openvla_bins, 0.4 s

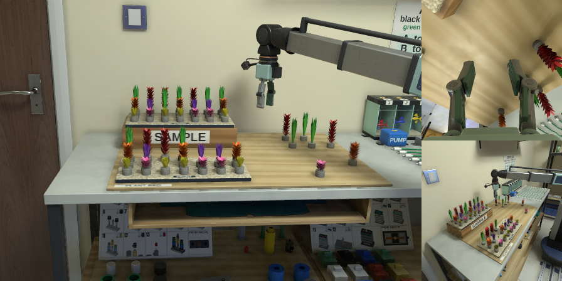R 188 -130 1424, -3 96 29, 62 -20 75, 48. Base. Camera 445, 3 -96 -29

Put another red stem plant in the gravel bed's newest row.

178 133 173 128 128 128 128 128 128 128
